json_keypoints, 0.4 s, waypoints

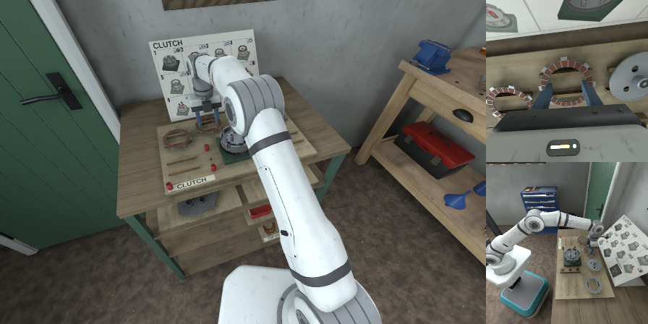R 657 358 36, -1 0 -100, 40 -92 0, 57. Camera 1 157 569, 65 6 -76, 10 -100 0
{"arm": {"points": [657.7, 358.3, 156.4, 641.2, 393.6, 36.5, 672.2, 323.0, 36.3]}}

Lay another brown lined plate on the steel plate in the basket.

{"arm": {"points": [646.8, 345.5, 193.1, 629.8, 382.1, 73.3, 661.9, 309.1, 73.0]}}
